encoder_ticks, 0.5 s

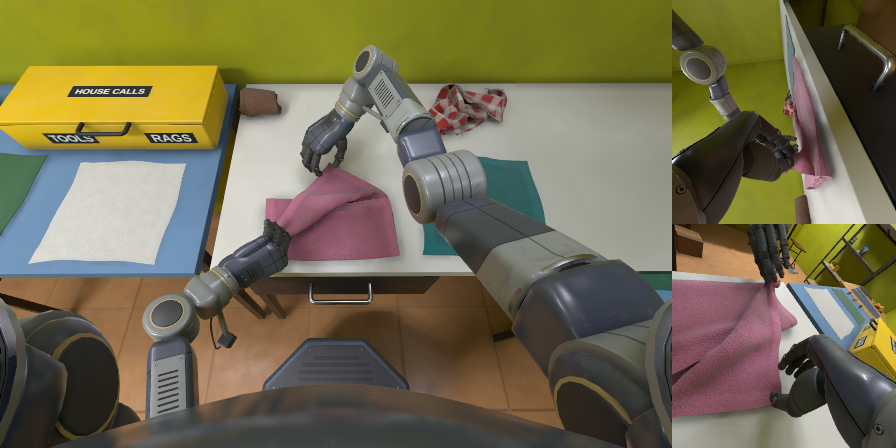R joints -13 67 -3 14 40 -93 -108, 562 21 815, -2 3 -100, -50 86 4, 32, tips 15 23 124, 21 70 125, 4 70 125, -12 70 122, -28 73 109. L joints 18 -37 1 119 78 -56 -150, 364 124 838, 87 -3 -49, -10 97 -23, 0, tips 15 -39 124, 22 -53 126, 4 -51 126, -13 -47 122, -28 -49 109. Torso joints 558. Base. Head 0 62. Camera 97 0 1400, 47 0 -88, 0 -100 0
1898,2813,2018,2211,2501,987,818,32,15,23,124,21,70,125,4,70,125,-12,70,122,-28,73,109,2249,1630,2054,3398,2935,1409,340,0,15,-39,124,22,-53,126,4,-51,126,-13,-47,122,-28,-49,109,558,0,0,2048,2047,2754

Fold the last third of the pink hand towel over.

1903,2780,2019,2247,2500,985,822,32,14,23,124,21,70,125,4,70,125,-12,71,122,-28,73,109,2249,1630,2054,3398,2935,1409,340,0,19,-68,111,19,-35,118,4,-43,121,-13,-47,122,-28,-50,109,558,0,0,2048,2047,2753
